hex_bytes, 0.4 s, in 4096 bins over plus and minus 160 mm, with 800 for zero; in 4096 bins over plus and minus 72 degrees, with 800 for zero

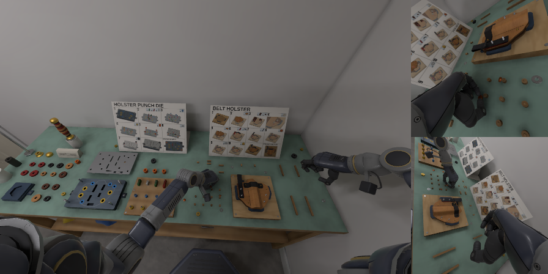R 411 538 282, 0 100 0, -67 0 74, 20, tips 17 22 107, 17 71 108, 6 43 74, -9 40 66, -21 39 59. L 25 773 344, 0 100 0, -80 0 -60, 1, tips 18 -34 106, 19 -57 108, 7 -44 68, -10 -40 60, -21 -40 55. Base. Head 3 48. Camera 769, 0 74 67, 100 0 0

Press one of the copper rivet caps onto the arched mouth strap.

800800800800800800CAC800800800800800800800800800800800800800800800801800720800800800FFF8008008008008008008008007E68017F37FA7FF7F97F0800800800800800
